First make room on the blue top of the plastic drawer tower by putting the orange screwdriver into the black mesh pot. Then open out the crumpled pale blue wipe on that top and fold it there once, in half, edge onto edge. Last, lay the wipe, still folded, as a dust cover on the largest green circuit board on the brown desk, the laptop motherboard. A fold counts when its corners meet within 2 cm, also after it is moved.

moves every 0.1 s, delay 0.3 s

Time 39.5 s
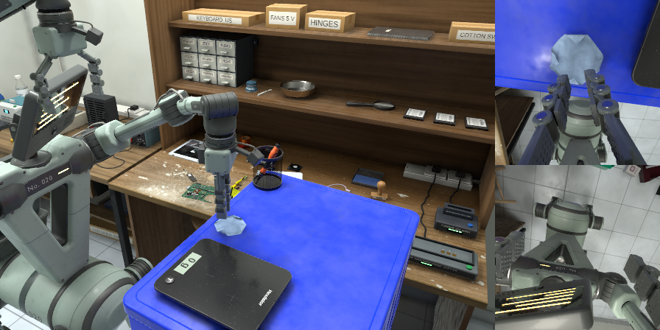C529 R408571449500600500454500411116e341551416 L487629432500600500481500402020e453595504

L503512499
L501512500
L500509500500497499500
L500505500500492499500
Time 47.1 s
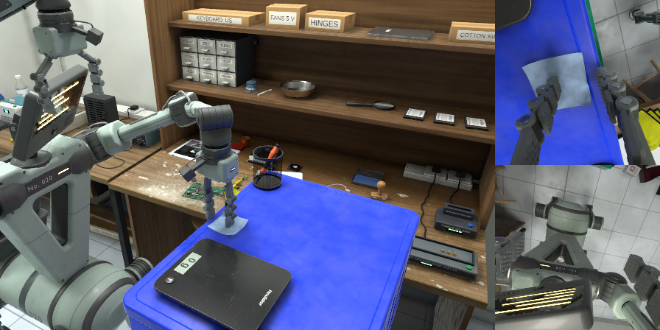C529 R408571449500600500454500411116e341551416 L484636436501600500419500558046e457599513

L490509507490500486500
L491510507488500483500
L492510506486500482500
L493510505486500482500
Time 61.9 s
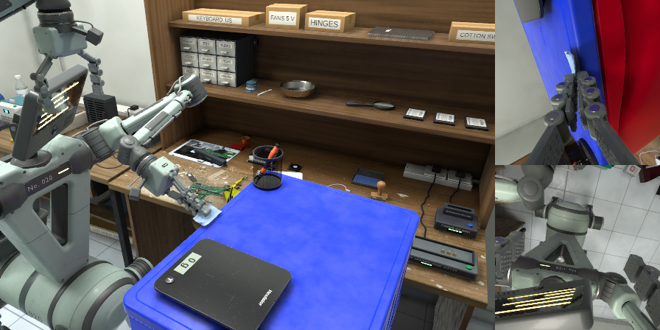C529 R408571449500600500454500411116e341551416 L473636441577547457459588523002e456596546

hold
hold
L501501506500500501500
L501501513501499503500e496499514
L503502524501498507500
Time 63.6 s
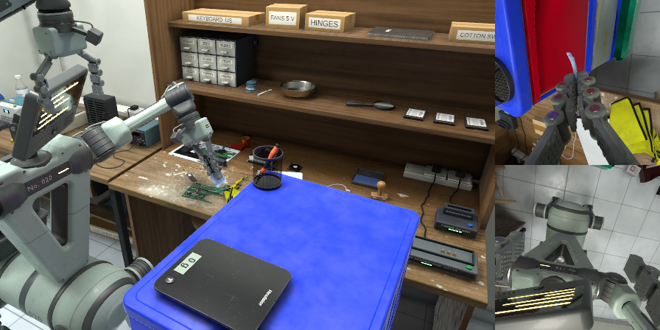C529 R408571449500600500454500411116e341551416 L478643497538588471413545521002e438617594

L503525556505494521500
L503525557505494521500
L502526557505494521500
L498527554505494521500
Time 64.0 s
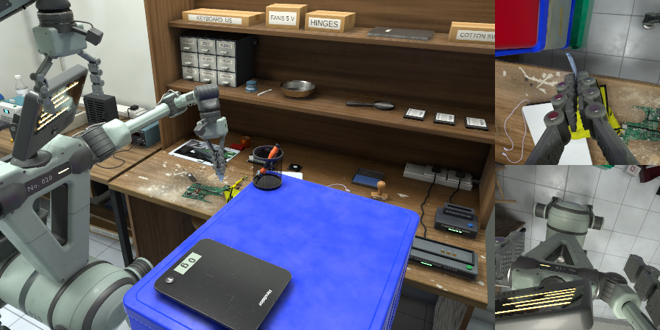C529 R408571449500600500454500411116e341551416 L479653523511597477402514514002e430628602

L495527547505495519500
L495518530504497512500
L496509514503499506500
L497505506502499503500
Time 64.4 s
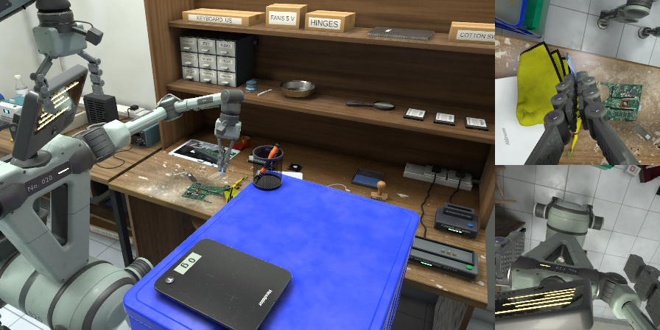C529 R408571449500600500454500411116e341551416 L479664547481596481402482506001e425633606

L498504504501499502500
L498504504501499502500
L498504504501500503500
L498504504501500503500
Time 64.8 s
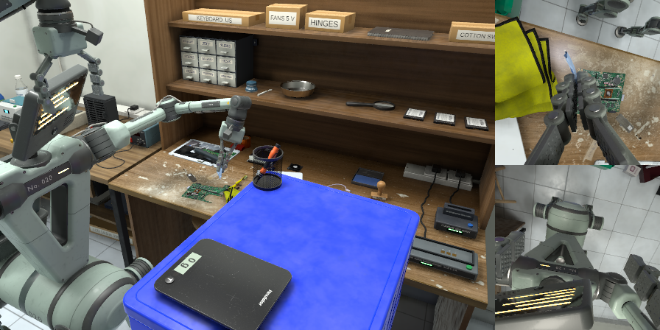C529 R408571449500600500454500411116e341551416 L477670556469594484405469502001e424634607

L498504504500499502500
L497504505500499502500
L497505505500499503500
L498505504501499503500
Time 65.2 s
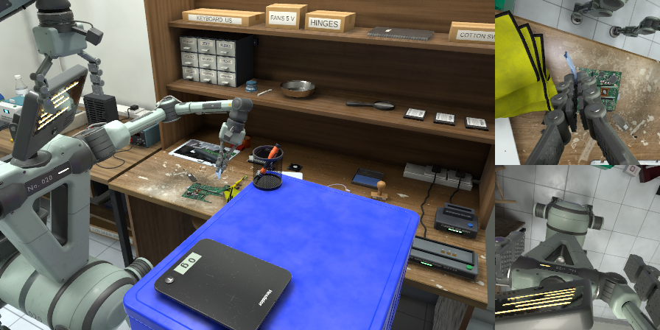C529 R408571449500600500454500411116e341551416 L476672557466593485406465501001e424634607

L498504504
L497504504500500502500
L497504504500499503500
L497504505501499503500
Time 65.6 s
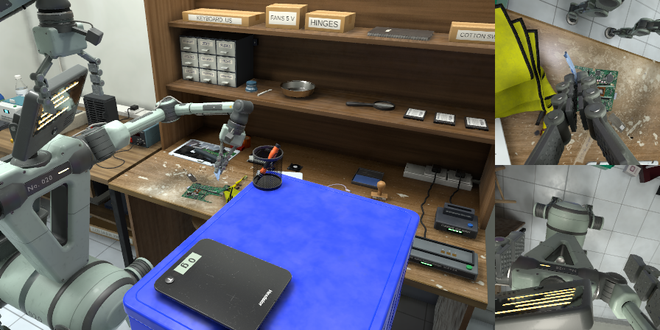C529 R408571449500600500454500411116e341551416 L475674559463591484408462499001e424635607

L497504505501499503500e499497501
L490514511501498507500e495495503
L478528521502496515500e492494504
L469539529503495521500
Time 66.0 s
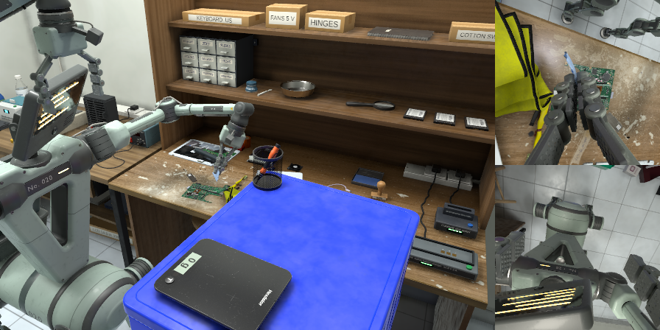C529 R408571449500600500454500411116e341551416 L473675561459590485409459498001e423635607

L464545534504494524500
L466541532504494522500
L477528522503496515500
L486517513503498509500
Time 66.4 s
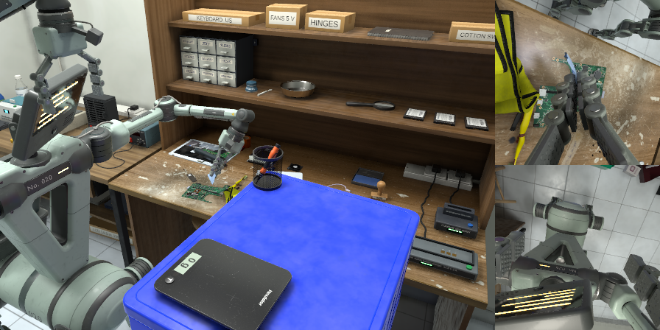C529 R408571449500600500454500411116e341550416 L468683567448584484415447494001e421634608

L491511508502499506500
L495506504501499503500
hold
hold
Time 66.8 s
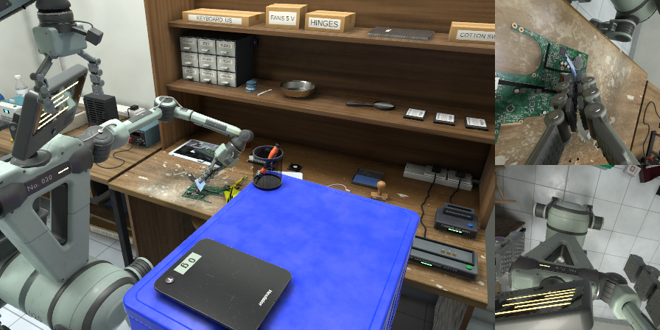C529 R408571449500600500454500411116e341550416 L457696577430569483432428486001e420634609

hold
hold
R500497500 L500499500
L500501500
L500504500
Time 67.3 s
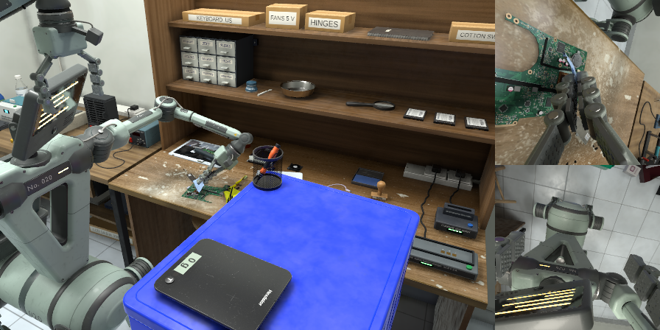C529 R408571449500600500454500411116e341550416 L455698578428567483435426485001e420634609

L500506500
L500506500
L500506500
L500506500
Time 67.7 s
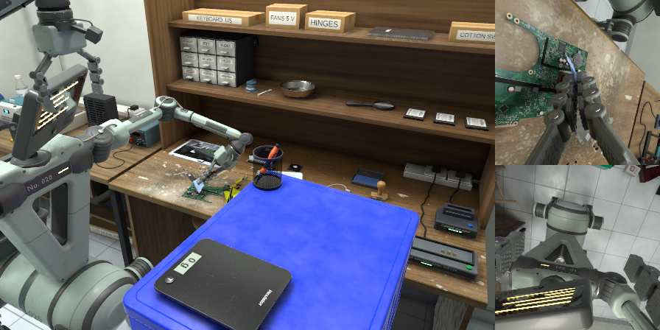C529 R408571449500600500454500411116e341550416 L455698578428567483435426485001e420634609

L500506501
L500505501
L500505500
L500505499
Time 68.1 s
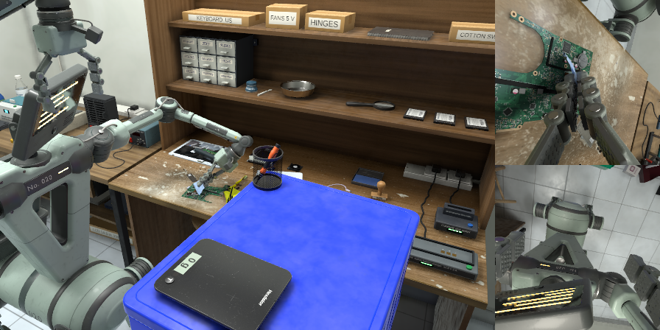C529 R408571449500600500454500411116e341550416 L455701578428567483435426485001e421634608

L500506500
L500506500
L500506500
L500505500
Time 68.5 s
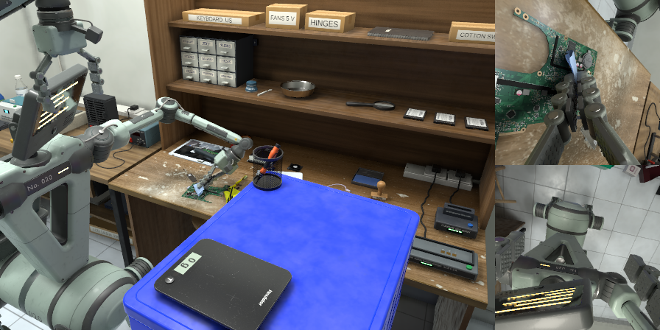C529 R408571449500600500454500411116e341550416 L455703578428567483435426485001e422635608

L500500500
L500498500
hold
hold
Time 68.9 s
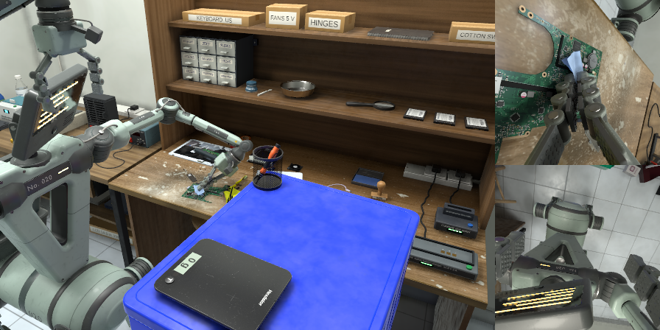C529 R408571449500600500454500411116e341550416 L455706578428567483435426485001e422635608

hold
hold
L500499500500500500510
L501495500500500501508
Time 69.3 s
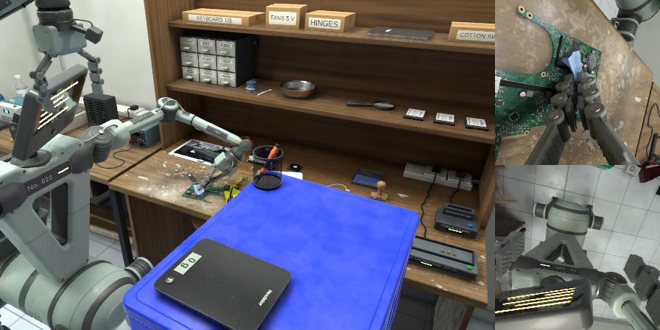C529 R408571449500600500454500411116e341550416 L455705578428567483434426485001e422635608

L502491501500500500520
L503492501
L503494501501500498522
L506496501501500495500
L509497501501500492500
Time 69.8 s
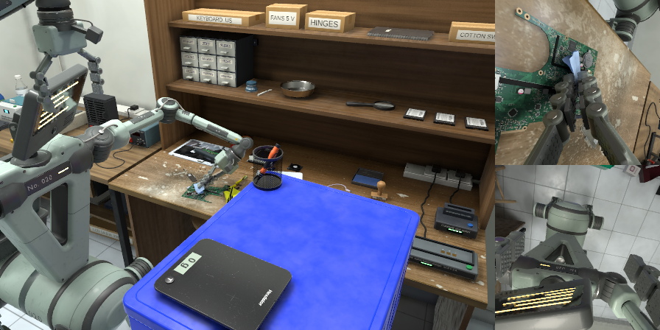C529 R408571449500600500454500411116e341550416 L456703578428567483434426485007e422635608

L510499502502500491500
L511500503502500492500
L512499502502500493500
L512496503502500493500
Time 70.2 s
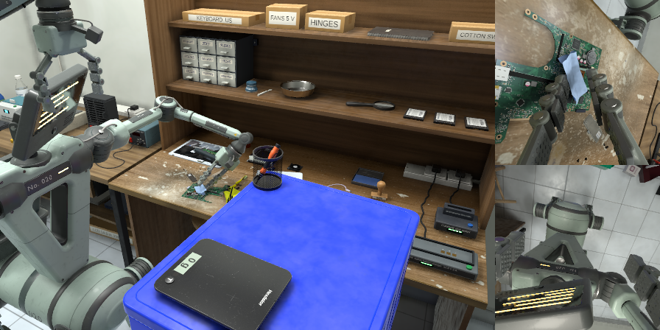C529 R408571449500600500454500411116e341550416 L459701579434574484428432484026e420634609

L510487502501500493500
L509476502501500493500
L507465502502500493500
L506458501502500494500
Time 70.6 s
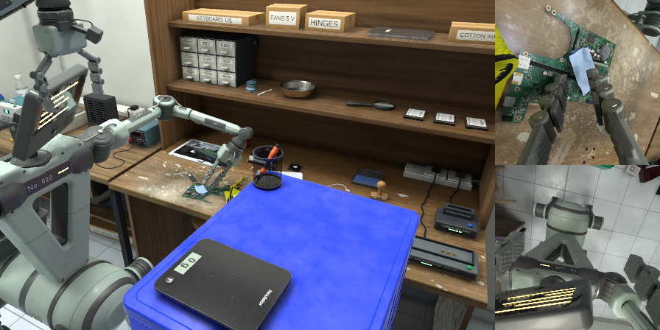C529 R408571449500600500454500411116e341550416 L464699580443581487421441482026e419633609

L504463501501500496500e496492502
L502472501500500497500e498486500
L502476501500500498500e498481499
L502480500e499483499
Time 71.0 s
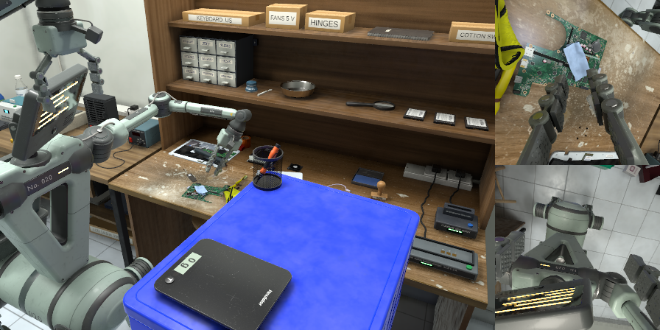C529 R408571449500600500454500411116e341550416 L467683581452587489415450480026e415630611

L501491499500500500500
hold
L500500500500500500500
hold
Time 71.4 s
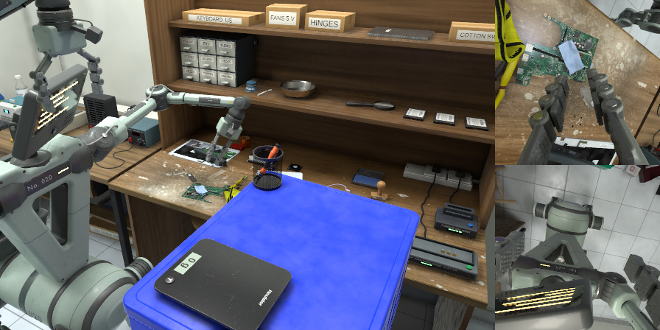C529 R408571449500600500454500411116e341550416 L468674581454588489414453480026e414623611

hold
hold
hold
hold
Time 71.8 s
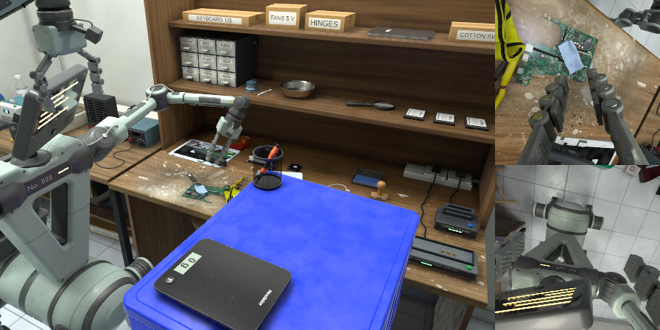C529 R408571449500600500454500411116e341550416 L468674581454588489414453480026e414623611

hold
hold
hold
hold
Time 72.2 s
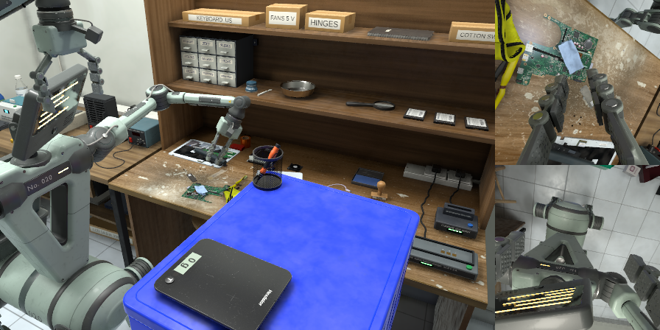C529 R408571449500600500454500411116e341550416 L468674581454588489414453480026e414623611

hold
hold
hold
hold
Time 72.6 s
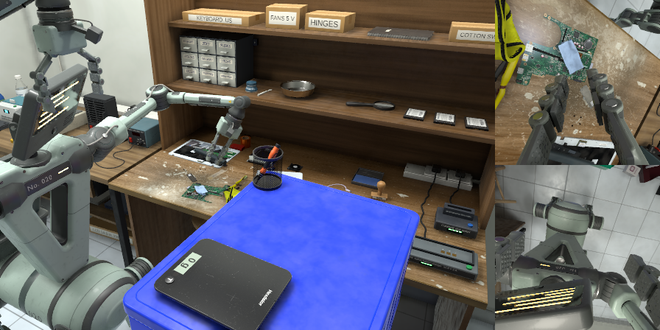C529 R408571449500600500454500411116e341550416 L468674581454588489414453480026e414623611

done
